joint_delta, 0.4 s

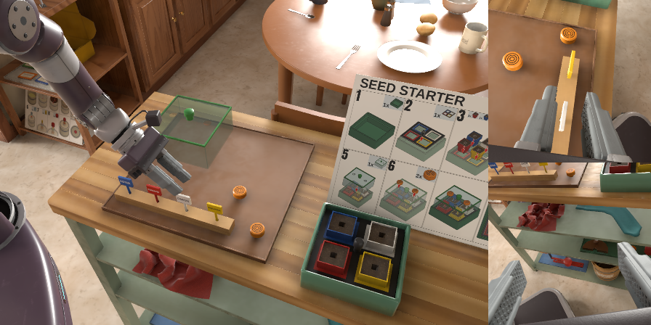R joints 53 48 13 129 65 55 -8, 289 -216 1024, 33 80 -50, 92 -40 -4, 94. L joints 52 12 82 67 -113 -51 -156, 366 322 965, 52 -51 -69, -70 -71 -1, 28. Torso joints 832. Base. Camera 284 -286 1609, 25 66 -71, 92 -39 -4

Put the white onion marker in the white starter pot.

R500500500500501499499500 L538514489494465488497500 B500500500
